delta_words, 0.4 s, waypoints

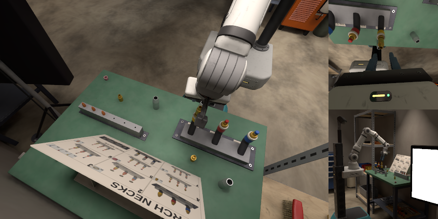R 125 399 293, 10 91 39, -97 0 24, 35. Base. Camera 609, 1 84 54, 100 -1 0

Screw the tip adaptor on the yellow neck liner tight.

R right 2 down 2 near 5 tipnear 16 ccw 21 tipleft 1
